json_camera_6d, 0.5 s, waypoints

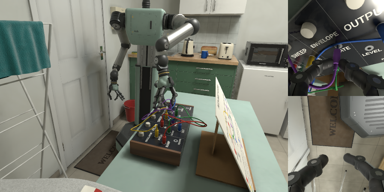R -300 25 1711, -9 96 26, 97 14 -18, 25, tips 0 -22 145, 23 102 129, 0 20 147, -23 102 129. L 136 39 929, 19 98 -6, 87 -14 47, 6, tips 0 13 144, 23 -84 143, 0 -11 146, -23 -80 144. Base. Camera 1281, 1 -93 -36
{"right": {"position": [-0.300, 0.025, 1.711], "rotation": [0.212, -0.236, 0.948, 0.973, 0.138, -0.183], "gripper": 0.025, "thumb": [0.000, -0.022, 0.145], "index": [0.023, 0.102, 0.129], "middle": [0.000, 0.020, 0.147], "ring": [-0.023, 0.102, 0.129]}, "left": {"position": [0.136, 0.039, 0.929], "rotation": [-0.449, 0.139, 0.883, 0.873, -0.141, 0.466], "gripper": 0.006, "thumb": [0.000, 0.013, 0.144], "index": [0.023, -0.084, 0.143], "middle": [0.000, -0.011, 0.146], "ring": [-0.023, -0.080, 0.144]}, "base": [0.000, 0.000, 0.000]}

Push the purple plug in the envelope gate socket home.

{"right": {"position": [-0.300, 0.025, 1.710], "rotation": [0.208, -0.231, 0.951, 0.974, 0.141, -0.178], "gripper": 0.026, "thumb": [0.000, -0.022, 0.145], "index": [0.023, 0.102, 0.129], "middle": [0.000, 0.021, 0.147], "ring": [-0.023, 0.102, 0.129]}, "left": {"position": [0.135, 0.053, 0.936], "rotation": [-0.447, 0.136, 0.884, 0.874, -0.144, 0.464], "gripper": 0.000, "thumb": [0.000, -0.016, 0.126], "index": [0.023, -0.079, 0.145], "middle": [0.000, 0.031, 0.115], "ring": [-0.023, -0.078, 0.145]}, "base": [0.000, 0.000, 0.000]}
